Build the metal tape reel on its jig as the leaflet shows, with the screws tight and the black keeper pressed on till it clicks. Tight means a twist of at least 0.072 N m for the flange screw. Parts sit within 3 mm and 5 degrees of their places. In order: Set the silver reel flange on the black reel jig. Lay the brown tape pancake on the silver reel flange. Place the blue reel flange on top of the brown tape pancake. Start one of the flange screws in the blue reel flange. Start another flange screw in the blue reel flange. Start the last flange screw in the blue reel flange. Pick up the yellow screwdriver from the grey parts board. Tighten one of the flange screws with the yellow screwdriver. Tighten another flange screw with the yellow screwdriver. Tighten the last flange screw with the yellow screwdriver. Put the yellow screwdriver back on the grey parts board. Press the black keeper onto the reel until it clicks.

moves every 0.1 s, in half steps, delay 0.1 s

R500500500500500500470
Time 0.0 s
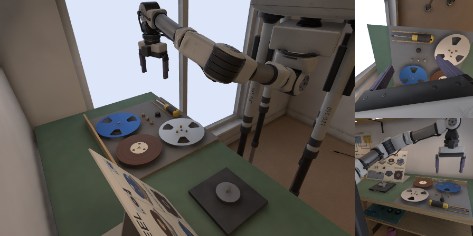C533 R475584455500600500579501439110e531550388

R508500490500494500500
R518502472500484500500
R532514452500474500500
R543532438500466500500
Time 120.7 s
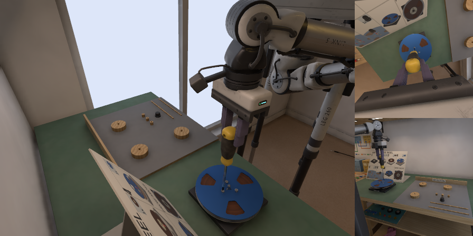C533 R529576338499600500443500582031e616539353

R500500504500374500500e500498502
R500498504500374500500e500496502
R500498504498374500500e500492504
R498500504498374498500e498492504
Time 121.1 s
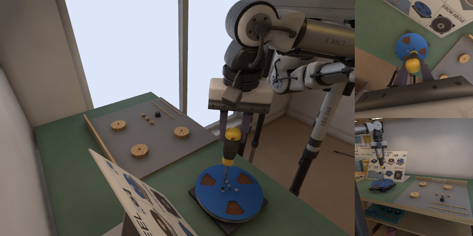C533 R529575338500600500400500496031e616539353

R498500502500374498500e496502498
R498500502500378500500e498498502
R498500500500400500500
R498500500500428500500
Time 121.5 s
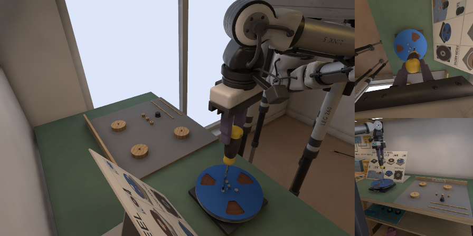C533 R529576339500600500438500421031e615537354

R498506500500462500500
R500512500
R500510500500498500500
R500506500
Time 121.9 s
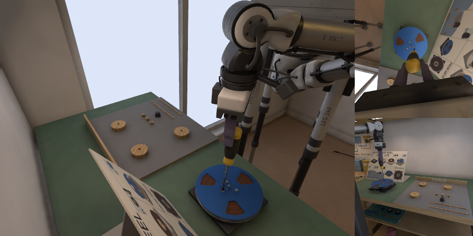C533 R529577339500600500459500409031e615536355

hold
hold
R500504500500550500500
R502504500500598500500
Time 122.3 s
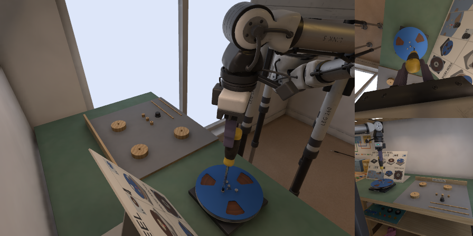C533 R529577339500600500457500410031e616536355

R502504498502622500500
R502504496502624500500
R502504496502624502500e494550476
R502504496502624502500
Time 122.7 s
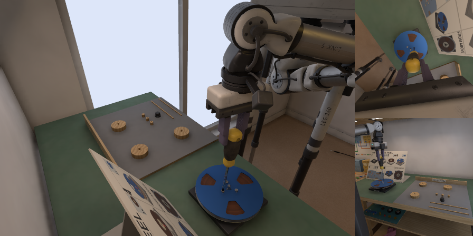C533 R529577338500600500402500482031e614545350

R500504496500626500500e498522490
R500504496500626500500e500510496
R500504496500624500500e500506498
R498504496502624500500e500504498
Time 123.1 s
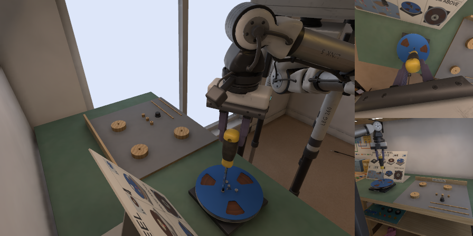C533 R529577338500600499417500555031e614548349

R498504496502624500500e500500500
R498504498500626500500e500500500
R498504498500626500500e498508498
R496504498500624500500e498500500
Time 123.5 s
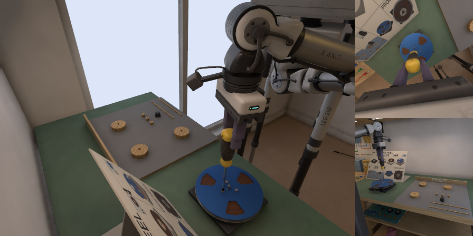C533 R529577338500600500489500599031e614548349

R496504498500624500500
R496504500500624500500e500498500
R496504500500624500500e500502500
R498504500500624502500e504490504
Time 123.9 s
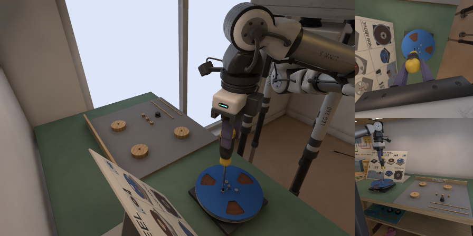C533 R528577338500600500569500572031e613549348

R498504500500624500500
R498504502500624500500e500500500
R498504502500624500500e500500500
R498504502500614502500
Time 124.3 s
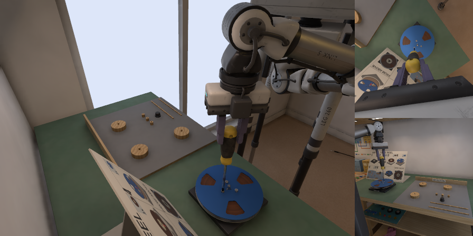C533 R528577338500600500600500493031e612549348

R498498500500562500500
R498492500500498500500
R500490498500436502500
R502492498498396502500
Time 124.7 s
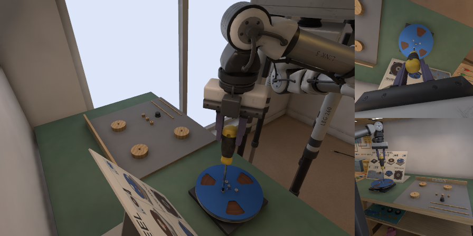C533 R528576338501600501594500465031e612549348

R502498496500378500500
R500500498500376500500e508472514
R502500498500374500500
R504498498500374500500
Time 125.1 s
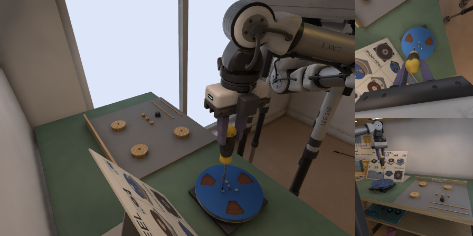C533 R528576338500600500588500548031e614543351

R504498498500374500500e506484508
R502498500500374500500e504496502
R502502500500374500500e502502498
R504500500498374500500e502502500
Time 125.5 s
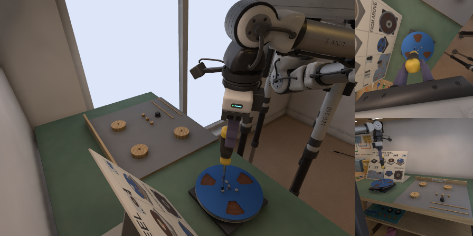C533 R528576337499600500517500598031e615539353

R504500502498376500500e502500500
R502500502500376500500e500504498
R502498502500374500500e500498500
R502500504500374500500e500502498
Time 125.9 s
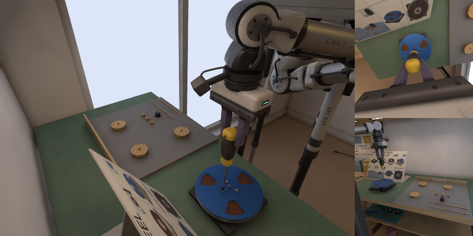C533 R529576338499600500435500576031e616539353

R500498504500374498500e500492504
R500500504500374500500e498498502
R498500502498374500500e498494504
R498500502498374500500e498502498
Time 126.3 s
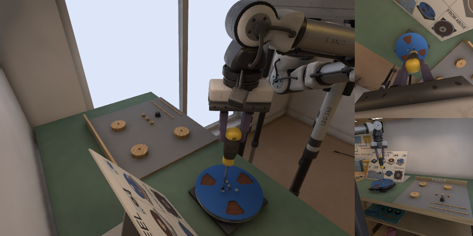C533 R529576338500600500400500496031e616539353

R498498502500374500500e496498500
R498500502500378500500e496508496
R498500502500400500500e496502498
R498500502500428500500
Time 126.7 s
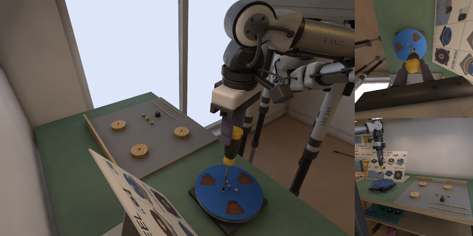C533 R529576339500600500444500417031e615539353

R500506500500462500500
R500512500
R500512500
R500506500500500500500
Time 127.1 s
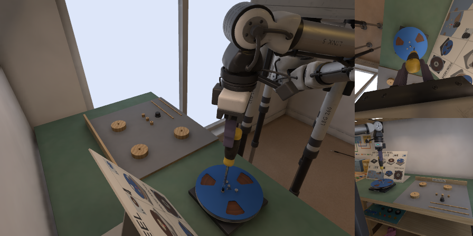C533 R529577339500600500459500409031e615538353

hold
hold
R502504498502548500500
R502504498502598500500
R502506498500622500500
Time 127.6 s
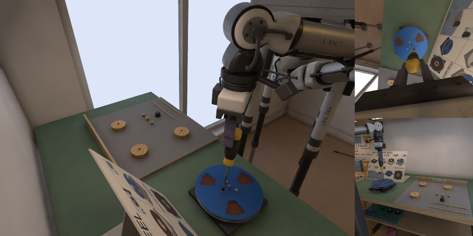C533 R529577339500600500449500414031e616539353

R502504498500624500500e492546478
R502504496500624500500
R500506496502626500500e498520492
R500506496502626500500
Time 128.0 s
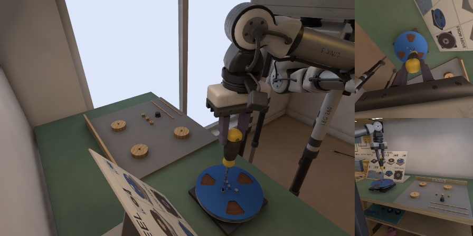C533 R529577338500600499402500482031e614548349

R500506496500624500500e504498502
R500506496500624500500
R500506496502624500500e502500500
R498506496502626500500e498504498
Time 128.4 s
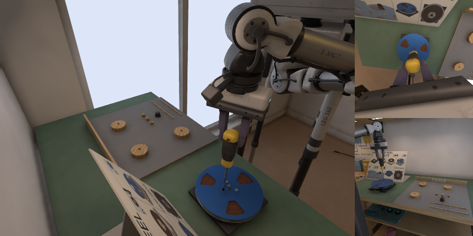C533 R529577338500600500423500564031e614548349

R498506496500626500500e498504498
R496506498500626500500e498502500
R496506498500624500500e498500500
R496506498500624500500e500498500
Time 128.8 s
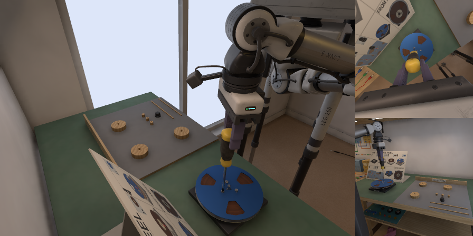C533 R529577338500600500500500600031e613549348

R496506498500624500500
R496506500500626502500e500500500
R496506500500626502500
R498506500500624502500e502496502
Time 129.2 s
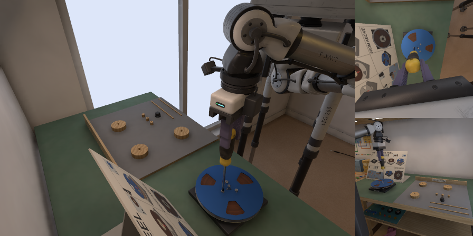C533 R528577338500600500576500565031e613549348

R496506500500624500500e500500500
R498506502500624500500e500500500
R498504502500616502500e502500500
R500498500500564502500
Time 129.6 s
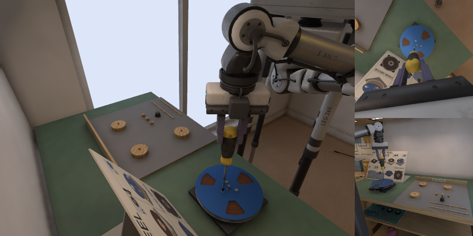C533 R528577338501600500599499484031e612548348

R498492498500500502500
R498490498498438500500
R500494498498398500500
R502498498500380500500e508474512
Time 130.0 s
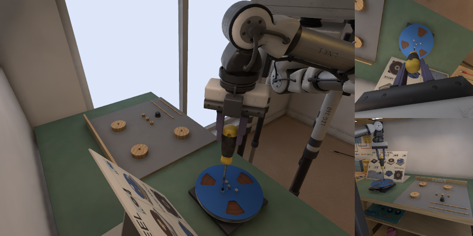C533 R528576338500600500597500474031e613546349

R502500496500376500500
R502500496500374500500
R502500498498374500500e506486508
R504498500498374500500e504500500
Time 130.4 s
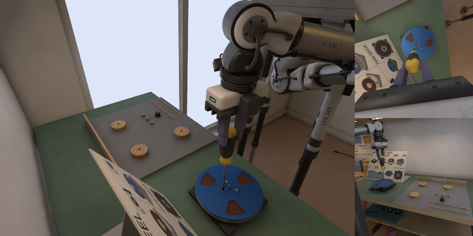C533 R528576337500600501582500557031e614540352

R502500500500374500500e504502500
R504500500500374500500e504496502
R504500502500374500500e504496502
R502498502498374500500e504502500
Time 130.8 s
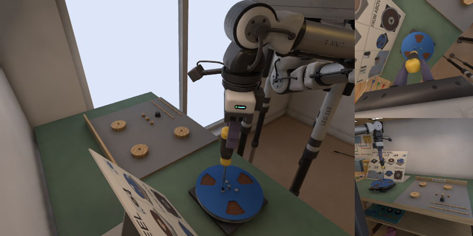C533 R529576337500600500507500600031e615539353

R502500502498374500500e502498502
R502500502500374500500e500504498
R502498502500374500500e500500500
R500500504500376500500e498500500
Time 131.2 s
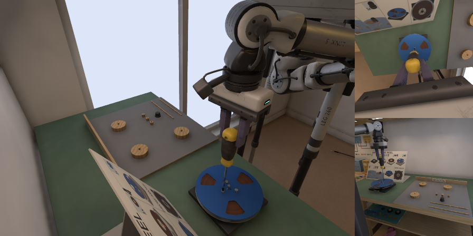C533 R529576338500600500426500567031e616539353

R500500504498376498500e500494504
R500500504500374500500e498496502
R498498502500374500500e498494502
R498500502500374500500e496504496
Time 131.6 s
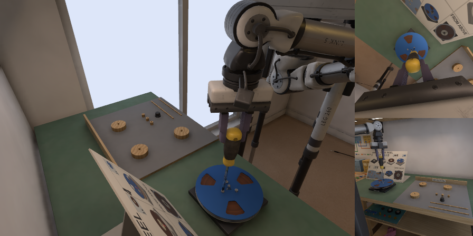C533 R529576338500600500401500485031e616539353

R498500502500378498500e496498500
R498500502500400500500
R498500500498428500500
R500506500498462500500
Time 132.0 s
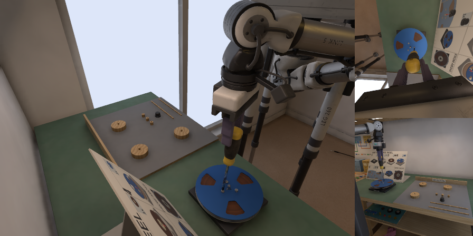C533 R529576339500600500444500417031e615538354

R500512500500486500500
R500510500
hold
hold
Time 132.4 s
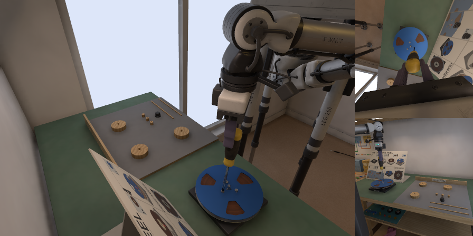C533 R529577339500600500459500409031e616536355

R500506500500548500500
R502506498502598500500e498542478
R502506498502622500500
R502506496502624502500
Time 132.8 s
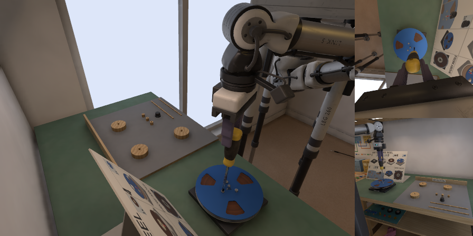C533 R529577339501600499433500426031e615539353

R502506496502624502500
R500506496502626500500
R500506496502626500500e498520492
R500506496502626500500
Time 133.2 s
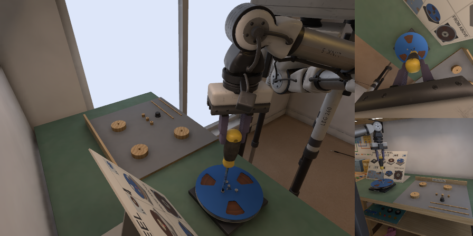C533 R529577338500600499400500504031e614547349

R500506496502624502500e504506498
R498506496500624500500e500504498
R498506498500624500500e502496502
R498506498500626500500e498504498
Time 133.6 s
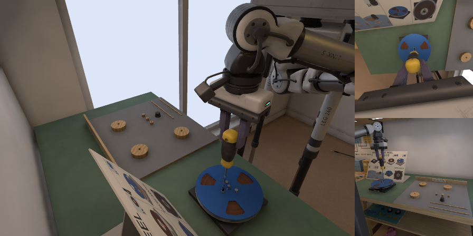C533 R529577338500600500439500579031e614548349

R498506496502626500500e500504498
R496506496502624500500e498502498
R496506498500624500500
R496506500500626500500e498502500
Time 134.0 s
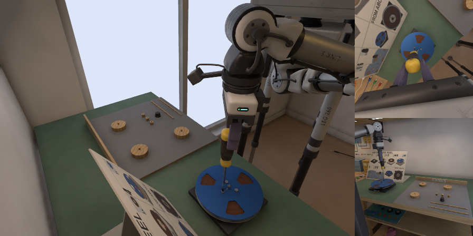C533 R529577337500600500521500598031e613548348

R496506500500626500500
R498506500500624502500e502496502
R498506500500624502500e498502498
R498506502500624502500e504494502
